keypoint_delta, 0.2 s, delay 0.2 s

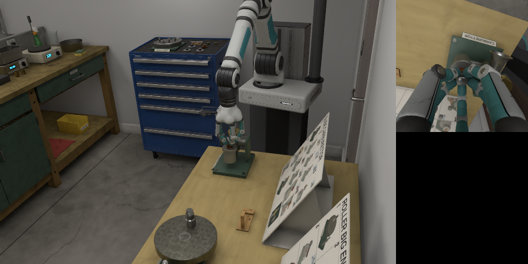R 74 691 1245, 0 100 0, 86 0 51, 19, tips 0 -18 147, 17 -6 146, 10 15 146, -10 14 147, -17 -5 146. Base. Camera 831, -3 46 89, 100 7 0

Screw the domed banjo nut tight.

R500500500512500529490500474t500517490i480507487m488482487r513482486l521505487 B500500500
